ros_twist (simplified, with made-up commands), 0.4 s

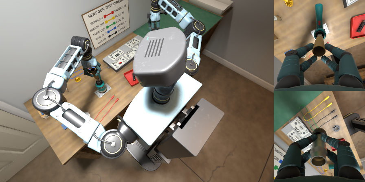R 477 -476 302, 0 0 -100, -84 54 0, 7, tips 19 -12 130, 19 11 129, -19 11 129, -19 -12 129. L 505 54 252, 0 2 -100, -47 -88 -2, 24, tips 18 20 131, 19 -21 131, -19 -13 129, -19 13 129. Base. Camera -34 214 887, 35 -35 -87, -72 -70 -1

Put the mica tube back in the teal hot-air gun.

right_twist: {linear: {x: 0.000, y: 0.000, z: 0.000}, angular: {x: 0.00, y: 0.00, z: 0.00}}
right_gripper: {position: 0.000}
right_thumb: {thumb_x: 0.000, thumb_y: 0.000, thumb_z: 0.000}
right_index: {index_x: 0.000, index_y: 0.000, index_z: 0.000}
right_middle: {middle_x: 0.000, middle_y: 0.000, middle_z: 0.000}
right_ring: {ring_x: 0.000, ring_y: 0.000, ring_z: 0.000}
left_twist: {linear: {x: 0.000, y: 0.001, z: -0.101}, angular: {x: 0.00, y: 0.00, z: 0.00}}
left_gripper: {position: 0.009}
left_thumb: {thumb_x: 0.000, thumb_y: 0.004, thumb_z: 0.001}
left_index: {index_x: 0.000, index_y: -0.005, index_z: 0.001}
left_middle: {middle_x: 0.000, middle_y: 0.000, middle_z: 0.000}
left_ring: {ring_x: 0.000, ring_y: 0.000, ring_z: 0.000}
cmd_vel: {linear: {x: 0.000, y: 0.000}, angular: {z: 0.000}}
